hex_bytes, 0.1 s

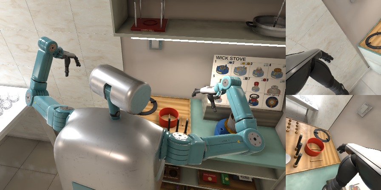R 326 726 825, -4 100 -2, -55 0 84, 96, tips 15 -33 110, 21 126 111, 4 126 112. L -425 583 988, 0 100 0, -32 0 -95, 96, tips 15 12 123, 21 -106 124, 4 -106 125. Base. Camera 940, -1 62 78, 100 2 0

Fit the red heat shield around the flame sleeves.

8A08E58468057E3802000800800800800800800800800800800800800800800800000800800800800800800800800800800800800
